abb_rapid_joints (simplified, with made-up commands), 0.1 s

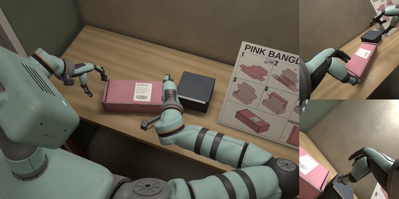R joints 63 69 -72 140 10 -76 115, 490 -121 945, 61 22 -77, 72 26 64, 41, tips 13 3 104, 13 76 105, 5 37 62. L joints 41 40 -20 140 86 -118 103, 413 96 947, -7 -37 -93, -98 17 0, 60, tips 13 -3 104, 18 -75 105, 3 -76 105. Torso joints 201. Base. Camera -44 -327 1743, 49 26 -83, 40 -92 -5
T_ROB_R: MoveAbsJ [63.5,69.4,-72.1,139.8,10.2,-76.2,114.5], v10, fine, tool0;
T_ROB_R: g_MoveTo 40.7;
T_ROB_R: Set_thumb [12.6,3.0,104.2];
T_ROB_R: Set_index [13.1,75.8,105.1];
T_ROB_R: Set_middle [5.2,36.9,62.0];
T_ROB_L: MoveAbsJ [41.2,40.2,-20.4,139.8,86.2,-117.7,103.2], v10, fine, tool0;
T_ROB_L: g_MoveTo 59.9;
T_ROB_L: Set_thumb [12.9,-2.9,104.3];
T_ROB_L: Set_index [17.8,-75.3,105.1];
T_ROB_L: Set_middle [3.3,-75.6,104.9];
Set_torso [200.8];
Set_base [0.0,0.0,0.0];

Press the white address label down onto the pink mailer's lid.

Stop;
